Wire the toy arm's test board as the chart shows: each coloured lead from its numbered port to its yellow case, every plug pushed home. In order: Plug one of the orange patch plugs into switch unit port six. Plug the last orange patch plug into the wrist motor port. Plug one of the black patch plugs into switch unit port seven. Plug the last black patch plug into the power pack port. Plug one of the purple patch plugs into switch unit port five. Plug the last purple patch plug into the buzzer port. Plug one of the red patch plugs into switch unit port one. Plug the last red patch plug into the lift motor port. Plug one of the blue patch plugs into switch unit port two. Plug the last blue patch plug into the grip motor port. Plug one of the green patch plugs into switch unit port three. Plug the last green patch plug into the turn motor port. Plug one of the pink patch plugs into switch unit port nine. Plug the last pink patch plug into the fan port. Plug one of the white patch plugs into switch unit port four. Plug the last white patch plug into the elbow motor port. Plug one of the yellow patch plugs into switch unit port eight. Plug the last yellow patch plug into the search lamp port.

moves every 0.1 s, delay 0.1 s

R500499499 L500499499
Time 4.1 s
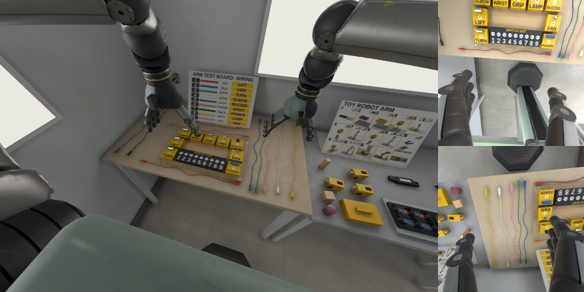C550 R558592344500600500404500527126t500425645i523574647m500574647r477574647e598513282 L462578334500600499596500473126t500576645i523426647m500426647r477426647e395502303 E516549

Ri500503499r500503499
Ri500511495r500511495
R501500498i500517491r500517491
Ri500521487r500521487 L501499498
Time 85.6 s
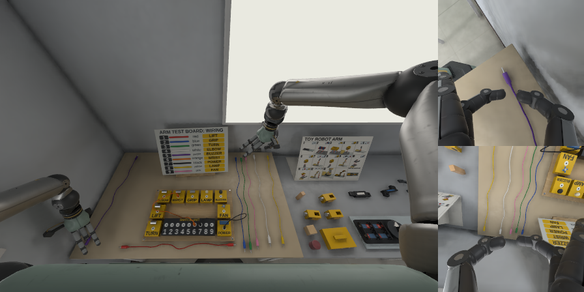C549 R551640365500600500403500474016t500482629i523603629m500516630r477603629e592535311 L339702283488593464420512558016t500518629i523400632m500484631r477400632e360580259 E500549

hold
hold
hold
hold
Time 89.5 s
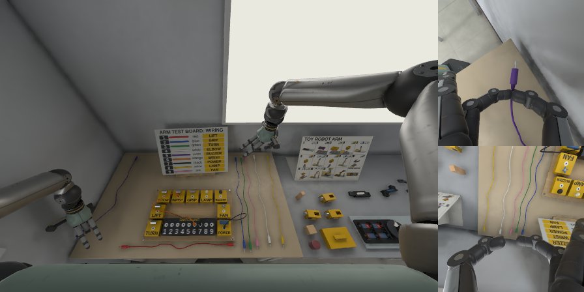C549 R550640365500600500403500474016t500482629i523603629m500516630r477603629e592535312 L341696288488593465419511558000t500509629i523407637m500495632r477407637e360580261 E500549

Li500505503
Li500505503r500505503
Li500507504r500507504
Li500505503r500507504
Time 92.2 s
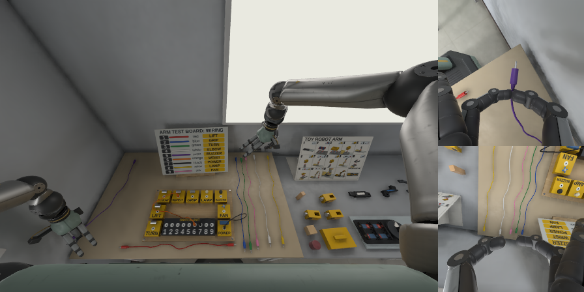C549 R551640365500600500403500474016t500482629i523603629m500516630r477603629e592535311 L346682279492598480418505556000t500509629i523397628m500495632r477397628e353564244 E500549

L521457469515497493500
L525469487512498494500
L532485512507499495500
L540494532505500495500
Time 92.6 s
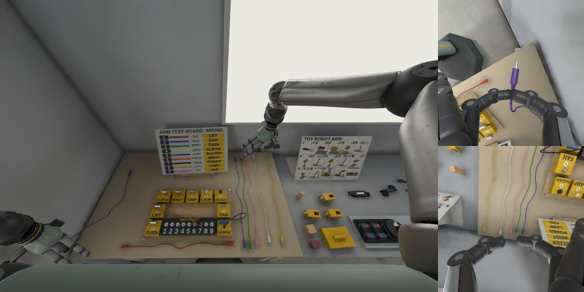C549 R550640366500600500403500474016t500482629i523603629m500516630r477603629e591535313 L356667272501600500416501554000t500509629i523397628m500495632r477397628e354539224 E500549

L545497540505500494500
L548497542505500494500
L549496541505500494500
L549497540506500494500
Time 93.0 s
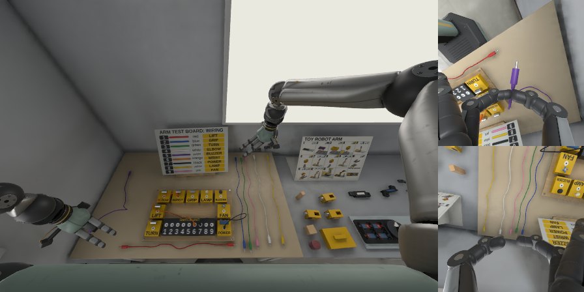C549 R550640366500600500403500474016t500482629i523603629m500516630r477603629e592535312 L375666289509599507416504554000t500509629i523397628m500495632r477397628e353545228 E500549

L550498542506500494500
L550499541506500494500
L550499540506500494500
L554500532506500493500
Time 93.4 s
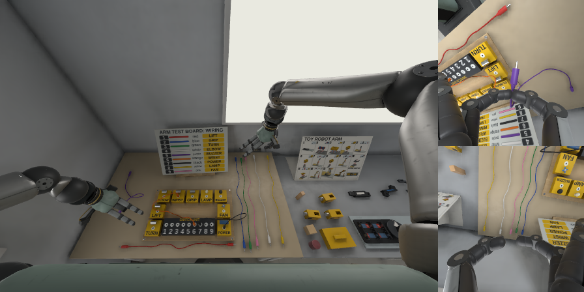C549 R550640366500600500403500474016t500482629i523603629m500516630r477603629e592535312 L396666308518597515416507554000t500509629i523397628m500495632r477397628e352556239 E500549

L558501521506500494500
L562502505506500494500
L563502491506500494500e507518516
L562503482506500494500e506516513
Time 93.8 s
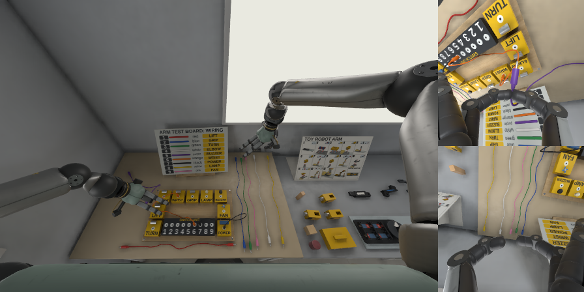C549 R550640365500600500403500474016t500482629i523603629m500516630r477603629e592535311 L422667315526594523417510555000t500509629i523397628m500495632r477397628e354567249 E500549

L561503478506500494500
L561506475506500494500
L561508475506500494500
L554518478506500494500
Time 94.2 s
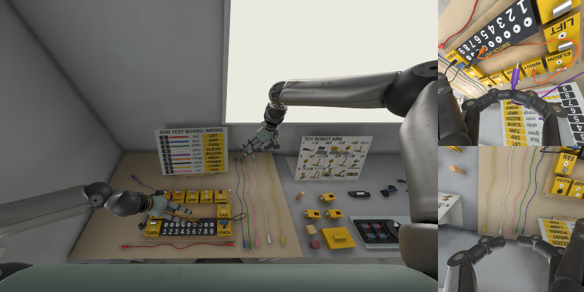C549 R550640366500600500403500474016t500482629i523603629m500516630r477603629e592535312 L448669306534589531418512556000t500509629i523397628m500495632r477397628e357576254 E500549

L544533482505500495500
L527544487503500496500
L511546494
L501533499
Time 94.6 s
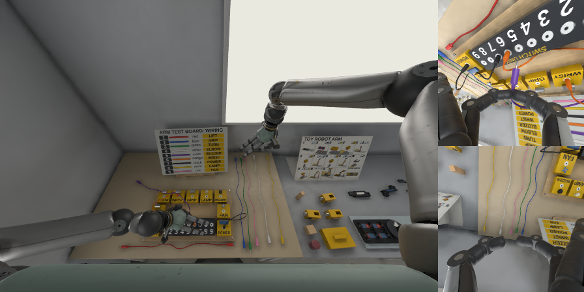C549 R550640366500600500403500474016t500482629i523603629m500516630r477603629e591535312 L464684300540585535418515556000t500509629i523397628m500495632r477397628e364593255 E500549

L499514499
L499503499501500500500
hold
L500499499
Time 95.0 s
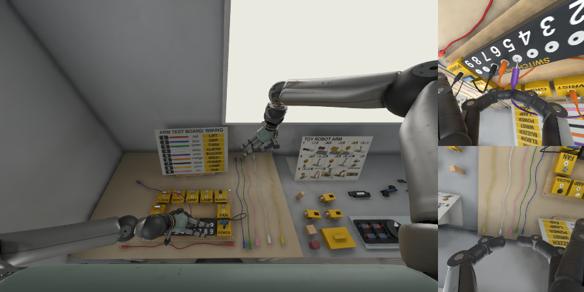C549 R550640366500600500403500474016t500482629i523603629m500516630r477603629e591535312 L464690300540584536419514556000t500509629i523397628m500495632r477397628e366597254 E500549

hold
hold
hold
hold
L500501499500500497500
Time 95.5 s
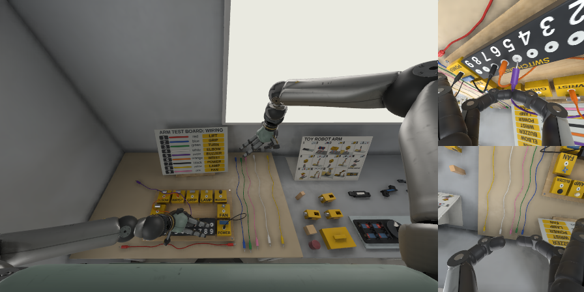C549 R550640366500600500403500474016t500482629i523603629m500516630r477603629e591535312 L464690300540584536419514556000t500509629i523397628m500495632r477397628e366597254 E500549

L500503499500500495500
L501505500
L502505502
L503506504e504504507
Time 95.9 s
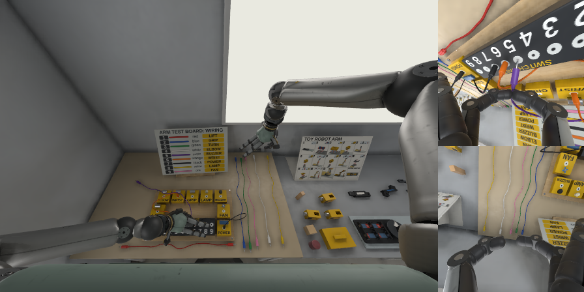C549 R550640366500600500403500474016t500482629i523603629m500516630r477603629e591535312 L464691300544582536419518556000t500509629i523397628m500495632r477397628e366597253 E500549

L504506504
L502504500
L498501496
L496498493
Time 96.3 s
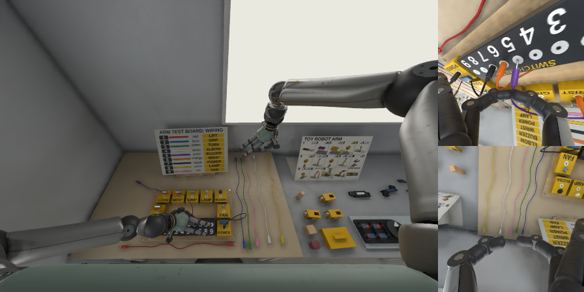C549 R550640366500600500403500474016t500482629i523603629m500516630r477603629e591535312 L465693301544582536419518556000t500509629i523397628m500495632r477397628e367598255 E500549

L496497491501500500500
L496498490502500499500
L495499489
hold
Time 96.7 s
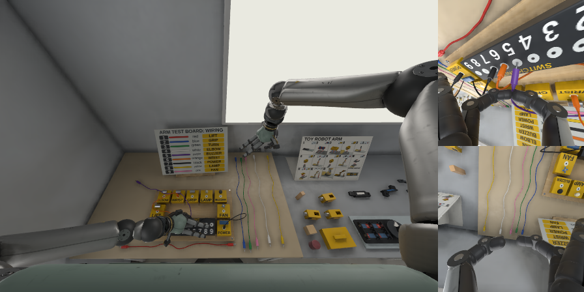C549 R550640365500600500403500474016t500482629i523603629m500516630r477603629e591535312 L463692299544581537419518556000t500509629i523397628m500495632r477397628e365597253 E500549

hold
L500502497
hold
hold
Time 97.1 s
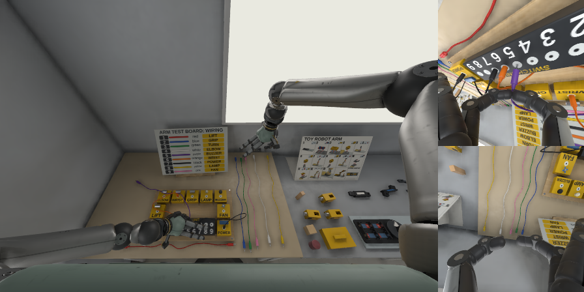C549 R550640366500600500403500474016t500482629i523603629m500516630r477603629e591535312 L463692298544581538419518556000t500509629i523397628m500495632r477397628e365596252 E500549

L498503493503500498500
L495504490505500497500
L494507489504500498500
L496510492
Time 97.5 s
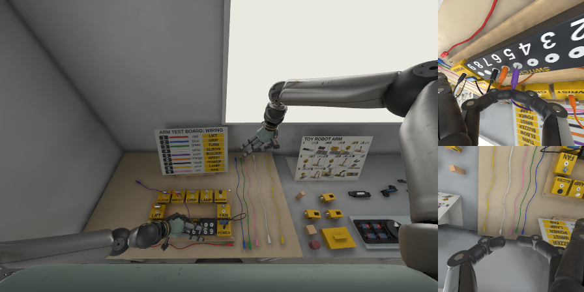C549 R550640365500600500403500474016t500482629i523603629m500516630r477603629e591535312 L462692296547578541420518557000t500509629i523397628m500495632r477397628e364595249 E500549

L499510497
L499511499
L499510499
L500508499
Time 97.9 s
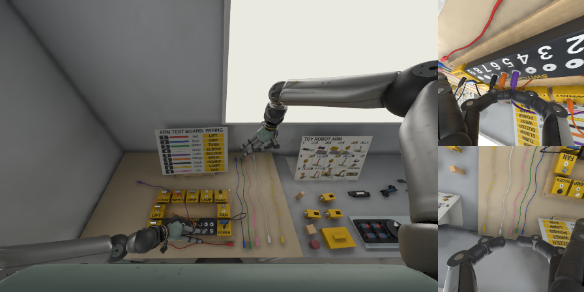C549 R550640366500600500403500474016t500482629i523603629m500516630r477603629e591535312 L461694295547577542420518557000t500509628i523397628m500495631r477397628e364596248 E500549

L501508499
L501507500
hold
hold
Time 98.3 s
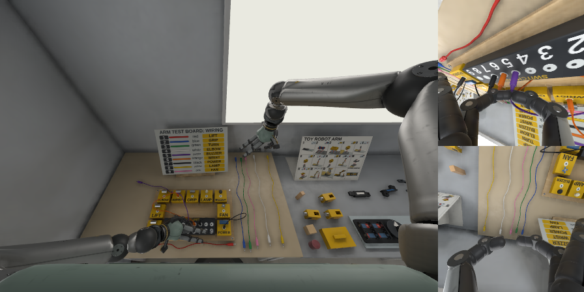C549 R550640366500600500403500474016t500482629i523603629m500516630r477603629e591535312 L461695296547577542420517557000t500509627i523397628m500494630r477397628e364597249 E500549

hold
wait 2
L501503499t500499501i500501501m500508496r500501501
L501500499t500505502m500493500
L501500500t500510502m500488500
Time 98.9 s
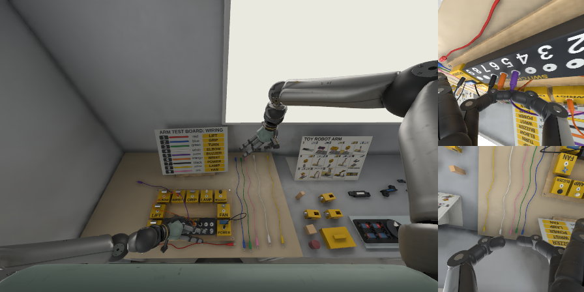C549 R550640366500600500403500474016t500482629i523603629m500516630r477603629e591535312 L461694296547578542420517557000t500509628i523397628m500495630r477397628e364597249 E500549

L500499500t500512502m500486499
L500498499t500512502m500492500
L499495499499500501500t500504500m500498500
L488486499493500507500t500499500m500501501
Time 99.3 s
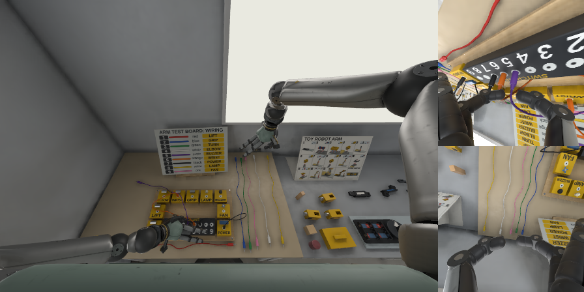C549 R550640366500600500403500474016t500482629i523603629m500516630r477603629e591535312 L461694295547578542420518557018t500519629i523397629m500482630r477398629e364596248 E500549

L476476500487501514500m500502501
L471473502485501517500t500498500e493471527
L470474504485501517500e500474538
L470475506486501517500e507479544
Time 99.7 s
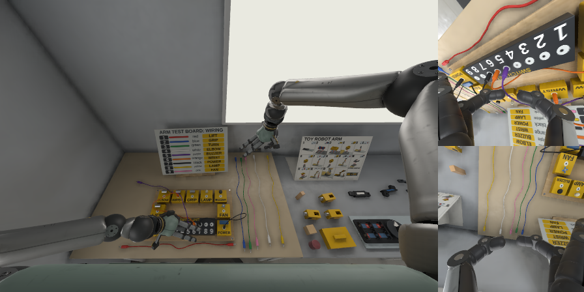C549 R550640366500600500403500474016t500482629i523603629m500516630r477603629e591535312 L453686295534590529418513556017t500518629i523397629m500484631r477398629e361587254 E500549

L470467509490505517500e508480539
L471456512495511516500e504478530
L466461519499518515500e501476520
L458477528501523515500e499479511
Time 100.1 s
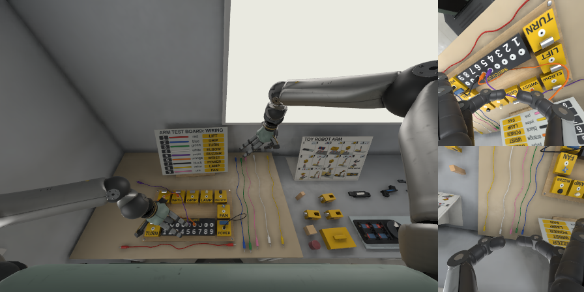C549 R550640365500600500403500474016t500482629i523603629m500516630r477603629e591535311 L440673298514598514421502561016t500518629i523397629m500484631r477398629e362577267 E500549

L453491533500525515500
L452499534499526515500
L452502535499526515500
L453503535499526515500
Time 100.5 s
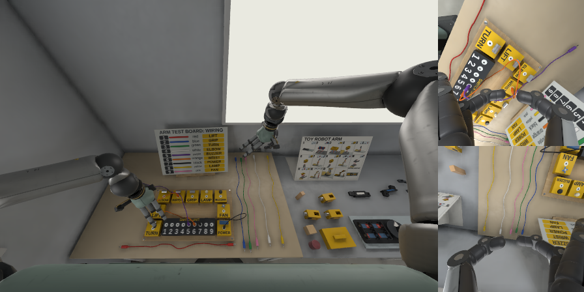C549 R550640366500600500403500474016t500482629i523603629m500516630r477603629e592535312 L420667312498599513450488586016t500518629i523397629m500484631r477398629e361570270 E500549

L453503534497526515500
L452502533496525515500
L453503533496525514500
L454506533495525514500
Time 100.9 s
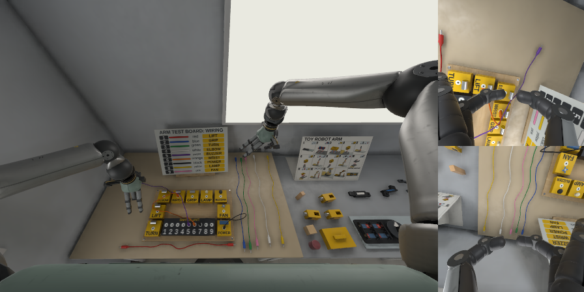C549 R550640365500600500403500474016t500482629i523603629m500516630r477603629e592535311 L398669327482598512489485598016t500518629i523397629m500484631r477398629e362569272 E500549

L457517531494525515500
L463530527493525515500
L476543518492524514500
L489554509492522514500
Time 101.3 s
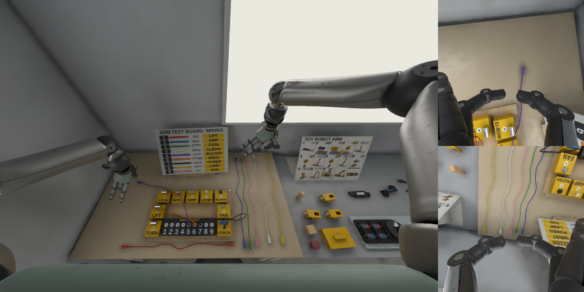C549 R550640365500600500403500474016t500482629i523603629m500516630r477603629e592535311 L380677341467594513528497596016t500518629i523397629m500484631r477398629e367572279 E500549

L499554502494517511500
L502546499496510507500
L502529498499505503500
L502512497
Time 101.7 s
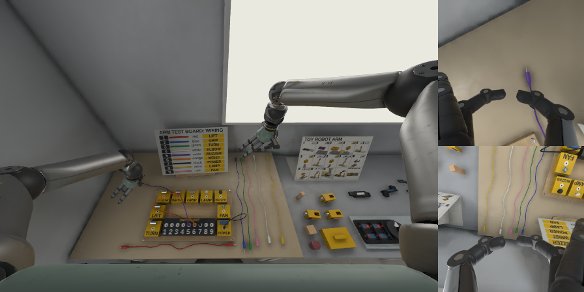C549 R550640365500600500403500474016t500482629i523603629m500516630r477603629e592535311 L376698343457589512550512586016t500518629i523397629m500484631r477398629e377583286 E500549

hold
hold
hold
L505501511500499500500
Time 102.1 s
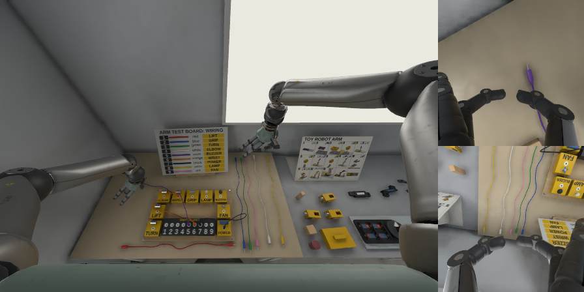C549 R550640365500600500403500474016t500482629i523603629m500516630r477603629e592535311 L376702343456589513551512585016t500518629i523397629m500484631r477398629e378585287 E500549

L509502523500498501500
L511503524
L508505519
L504509510
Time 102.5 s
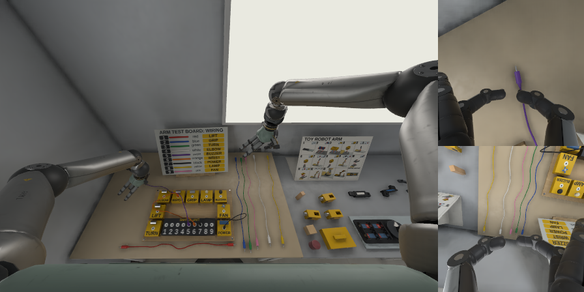C549 R550640365500600500403500474016t500482629i523603629m500516630r477603629e592535311 L379703350455589512550513586016t500518629i523397629m500484631r477398629e384588292 E500549

L502512502501499500500
L500515498
L500515498
L501513499
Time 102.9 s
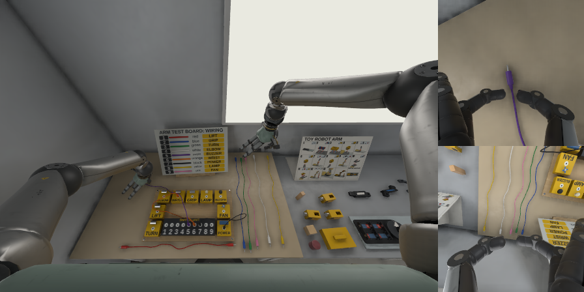C549 R550640365500600500403500474016t500482629i523603629m500516630r477603629e592535311 L380708353455589512549513586016t500518629i523397629m500484631r477398629e390591294 E500549

L501509500
L501505499
hold
Lt500502502
